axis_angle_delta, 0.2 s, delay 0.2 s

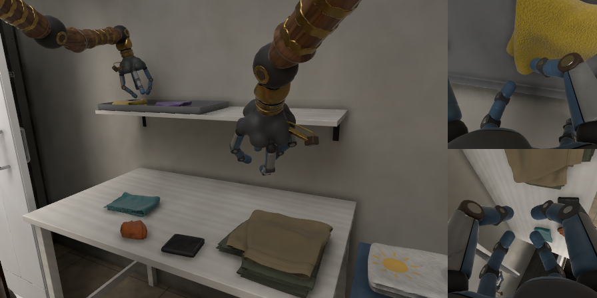R 481 -365 330, 54 30 -79, -55 83 -6, 46, tips 0 -33 179, 33 0 179, 0 33 179, -33 0 179. L 941 444 452, 19 -14 -97, -71 66 -24, 40, tips 0 30 179, 146 0 157, 0 -30 179, -146 0 157. Base. Camera -216 -629 545, 85 45 -25, 46 -89 -3

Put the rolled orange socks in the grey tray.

right position: 0.0 0.0 0.0; gripper: 4.6; thumb: 0.0 0.0 0.0; index: 0.0 0.0 0.0; middle: 0.0 0.0 0.0; ring: -0.1 0.0 0.0
left position: -0.8 0.2 1.4; rotation: -0.77 -0.40 0.49 2.2; gripper: 4.0; thumb: 0.0 0.0 -0.1; middle: 0.0 0.0 0.0; ring: 0.0 0.0 0.0
base: 0.0 0.0 0.0
